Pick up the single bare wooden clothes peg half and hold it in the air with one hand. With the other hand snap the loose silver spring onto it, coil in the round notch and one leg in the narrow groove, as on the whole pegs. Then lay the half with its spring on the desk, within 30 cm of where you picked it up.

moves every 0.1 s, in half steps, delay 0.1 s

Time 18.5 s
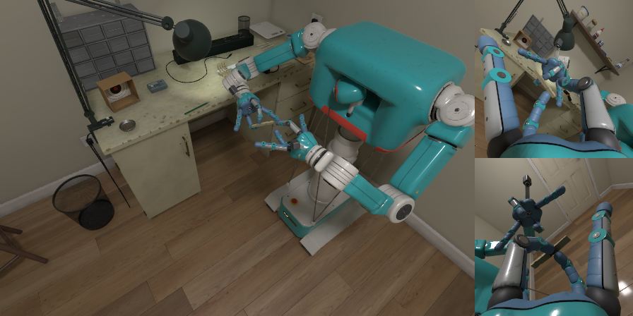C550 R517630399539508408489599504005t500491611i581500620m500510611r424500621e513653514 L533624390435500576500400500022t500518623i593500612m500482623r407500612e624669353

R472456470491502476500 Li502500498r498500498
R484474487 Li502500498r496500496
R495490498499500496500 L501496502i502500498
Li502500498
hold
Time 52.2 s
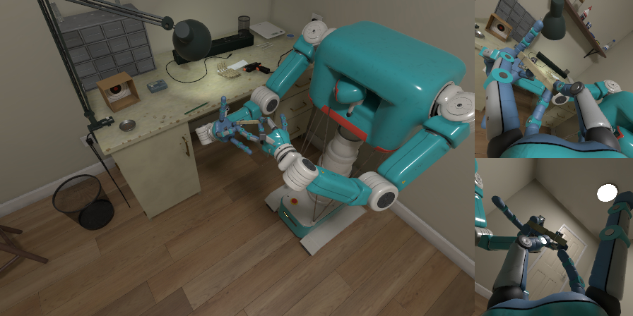C550 R504629396557434451431493428021t500483623i596500609m500517623r408500612e531659467 L520626398457500590505400502004t500508623i575500622m500490622r424500622e608658357

R503496501500502500500
hold
hold
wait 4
Rt500506500i501500499m500496500
hold
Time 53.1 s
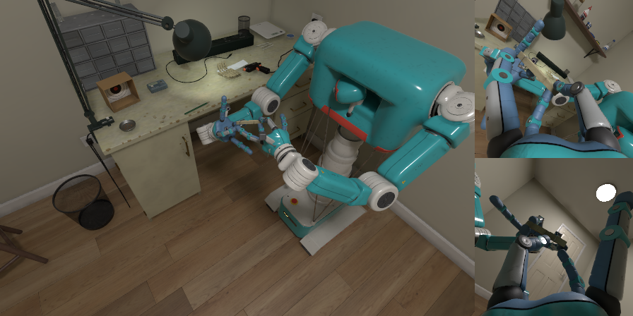C550 R504629396556434450430494429020t500484623i595500609m500517623r408500612e531660467 L520626398457500590505400502004t500508623i575500622m500490622r424500622e608658357

Rm500496500
Rt500506500m500495500
Rt500506500m500495500
Rt500506500m500495500
Rt500502498i501500499m500496498
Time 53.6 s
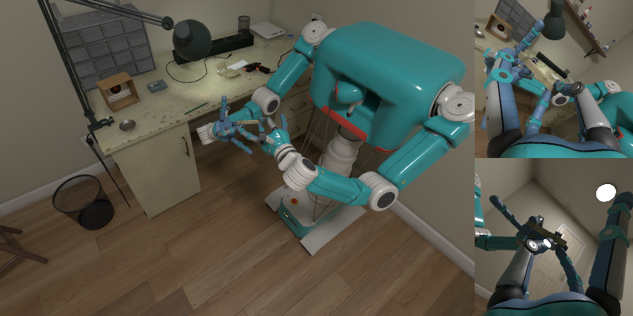C550 R504629396556434450430494429005t500493624i595500610m500511623r408500612e531660467 L520626398457500590505400502004t500508623i575500622m500490622r424500622e608658357

Rt500506496i499500500m500491495r498500498
Rt500509495i497500503m500487493r501500500
Rt500509496i494500504m500488494r503500503
Rt500500502i503500497m500501503r495500496
Rt500500502m500500503
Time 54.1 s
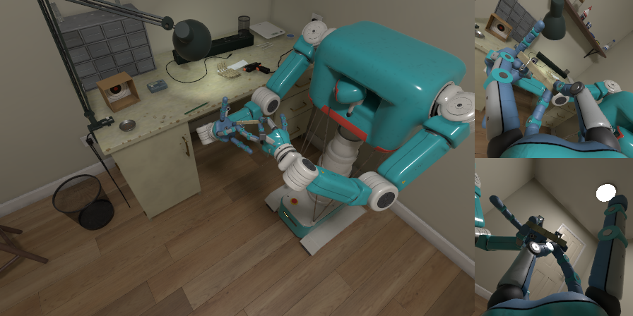C550 R504629396556434450430494429000t500497622i590500613m500505621r410500614e531660467 L520626398457500590505400502004t500508623i575500622m500490622r424500622e608658357

Ri506500495m500499502
Rt500502499m500498499
Rt500507496i499500501m500491495r500500499
Rt500510494i495500504m500486492r503500503
Rt500511494m500485492r505500504
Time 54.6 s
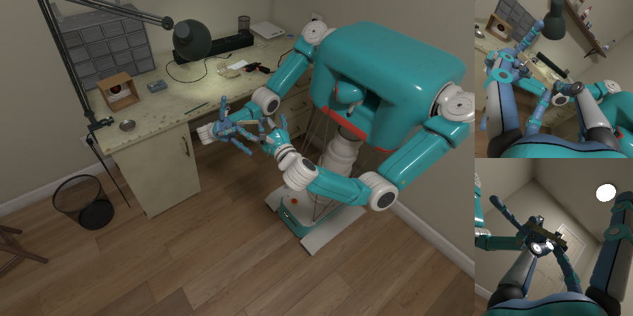C550 R504629396556434450430494429000t500497623i594500610m500504623r406500610e531660467 L520626398457500590505400502004t500508623i575500622m500490622r424500622e608658357

Rt500506496i495500504m500492495r505500504
Rt500508495i495500504m500488493r505500504
R500498504t500510494i495500504m500487491r505500504
R499498509i494500504r506500504
R500498511i494500504r506500504
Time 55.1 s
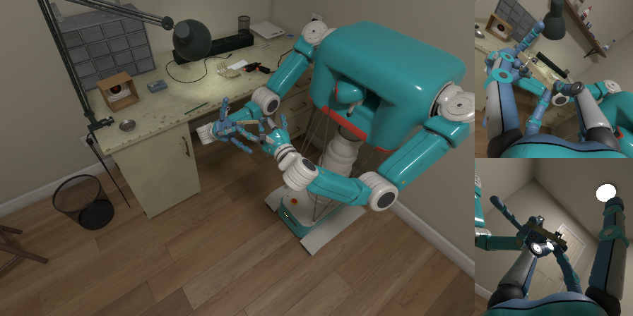C550 R504629397556434450430494429000t500497623i587500616m500505623r412500616e531660468 L520626398457500590505400502004t500508623i575500622m500490622r424500622e608658357

R499498509i494500504m500486492
R497498510i494500503r505500503
R497498510t500507496i494500503m500490494r505500503
R499500509t500503498i498500501m500495497r503500502
R499502509t500502498i501500499m500496497r499500499
